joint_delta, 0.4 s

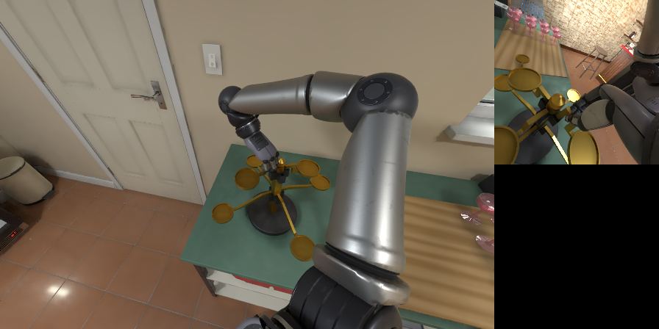R joints 146 44 21 94 -51 -107 -152, 385 -335 296, 2 -28 -96, -100 6 -4, 2, tips 12 31 104, 15 47 105, 4 45 106, -11 41 102. Torso joints 801. Base. Head -37 46. Camera 115 -51 695, 56 -41 -72, -60 -80 0

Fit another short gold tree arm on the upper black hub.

R487509504472510486465498t495527486i502482492m500493496r502493496 B500500500
